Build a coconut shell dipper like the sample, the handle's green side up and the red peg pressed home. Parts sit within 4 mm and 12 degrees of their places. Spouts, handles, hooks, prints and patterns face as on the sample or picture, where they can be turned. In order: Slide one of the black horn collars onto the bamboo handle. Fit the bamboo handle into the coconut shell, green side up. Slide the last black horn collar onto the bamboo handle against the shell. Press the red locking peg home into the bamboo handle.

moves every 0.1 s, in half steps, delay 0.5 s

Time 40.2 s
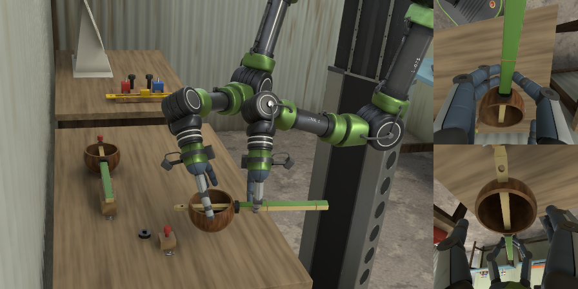C525 R508662528536593503498498600126t500425645i512574646m488574647e535618616 L536665528503600507501507400015t500518645i512485645m488485645e616624567

R490470501t500512500i500487500m500488500
R475448501499498504500t500512500i500488500m500489500
R459436503500498506500t500511500i500489500m500490500
R432442510499496513500t500511500i500489500m500489500 L503498503499506502500
R406464520497494519500t500511500i500489500m500489500 L506498507499514504500
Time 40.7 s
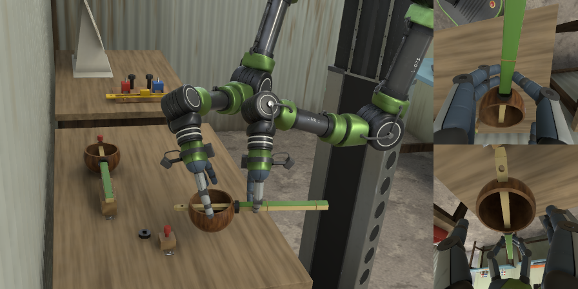C525 R508661528536593503498498600126t500425645i512574646m488574647e534617616 L536665528503600507501507400015t500518645i512485645m488485645e616624567

R394504529498492523500t500511500i500489500m500490500 L509498512500526506500
R391540534497492526500t500511500i500488500m500489500 L511496516498536507500
R401572533497492526500t500511500i500488500m500489500 L514498519498542509500
R411592532497492528500t500511500i500488500m500489500 L514498521499546511500
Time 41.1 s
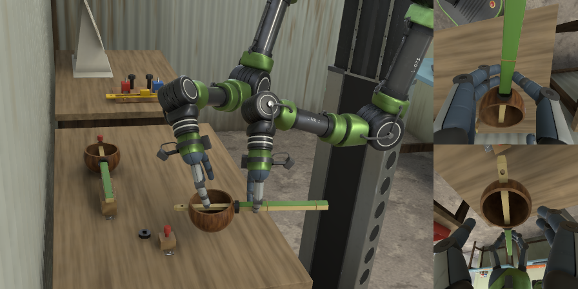C525 R504655528535594503498498600103t500439646i512559647m488560647e532616614 L536665528503600507501507400015t500518645i512485645m488485645e616624567

R425604529497492528500t500510500i500495500m500489500 L516498521499548511500
R437610526497492528500t500505500i500495500m500495500 L516498521499548511500
R454606521496492524500t500501500i500498500m500499500 L516498521499548511500
R467594517497494519500t500507499i500492499m500495499 L514498521499548511500
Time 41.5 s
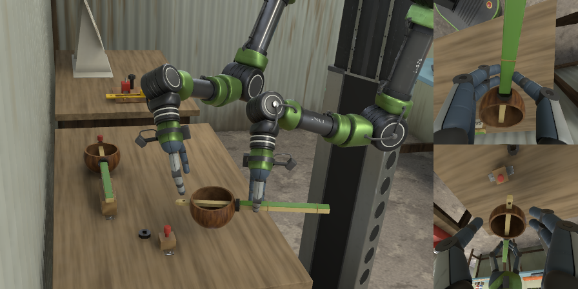C525 R487653531524597503494499600076t500453646i512545647m488547647e527614613 L537665530501600506489506401015t500518645i512485645m488485645e620625568

R482574511497496513500t500502500i500498500m500498500 L514498519499546511500
R491552506t500507499i500495499m500494499 L513496517498542509500
R497530503t500498500i500502500m500501500 L512496513498534509500t500468482m500525487
Rm500501500 L509498512500526506500
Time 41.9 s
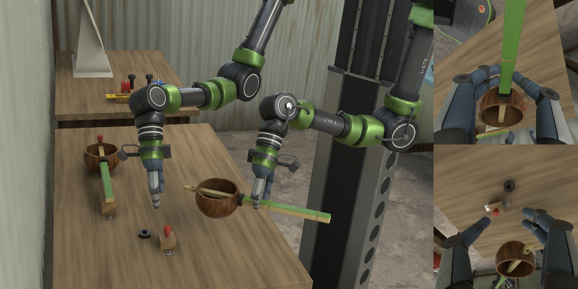C525 R473669535509600501490500599053t500465646i512536647m488535647e525614616 L539665533497600505463504407015t500518645i512485645m488485645e628626571

L506498507499516504500
hold
L502498501501502502500
hold
